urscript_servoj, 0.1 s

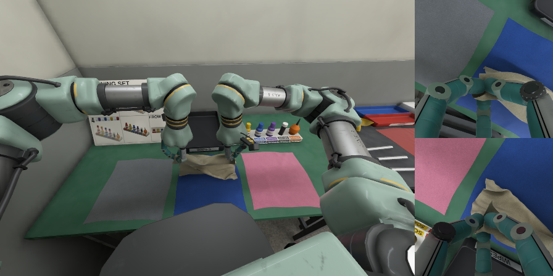R joints 91 43 -78 125 -134 138 135, 388 -208 116, -3 -14 -99, 23 96 -14, 0, tips 0 -8 148, 7 4 149, -7 4 149. L joints 104 7 -95 99 -116 113 11, 434 -16 117, 3 14 -99, 73 -68 -7, 0, tips 0 8 143, 5 -3 142, -8 -5 142. Torso joints 262. Base. Head -17 43. Camera 105 -26 503, 70 -22 -69, -30 -96 0
servoj([1.5967, 0.7437, -1.3669, 2.1837, -2.3310, 2.4057, 2.3514]) # right
rq_move(255) # right
set_thumb([0.000, -0.008, 0.148]) # right
set_index([0.007, 0.004, 0.149]) # right
set_middle([-0.007, 0.004, 0.149]) # right
servoj([1.8161, 0.1206, -1.6623, 1.7291, -2.0201, 1.9679, 0.1867]) # left
rq_move(255) # left
set_thumb([0.000, 0.008, 0.143]) # left
set_index([0.005, -0.003, 0.142]) # left
set_middle([-0.008, -0.005, 0.142]) # left
set_torso([0.262])
set_base([0.000, 0.000, 0.0000])
set_head([-0.3002, 0.7500])

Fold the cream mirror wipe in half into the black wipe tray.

servoj([1.6531, 0.7416, -1.3766, 2.1289, -2.3086, 2.4229, 2.2936]) # right
rq_move(176) # right
set_thumb([0.000, 0.023, 0.127]) # right
set_index([-0.029, -0.017, 0.115]) # right
set_middle([0.029, -0.017, 0.115]) # right
servoj([1.8560, 0.1090, -1.6601, 1.6666, -1.9925, 1.9865, 0.1239]) # left
rq_move(231) # left
set_thumb([0.000, -0.010, 0.131]) # left
set_index([-0.016, 0.009, 0.124]) # left
set_middle([0.014, 0.008, 0.124]) # left
set_base([0.000, 0.000, -0.0001])
set_head([-0.3016, 0.7498])
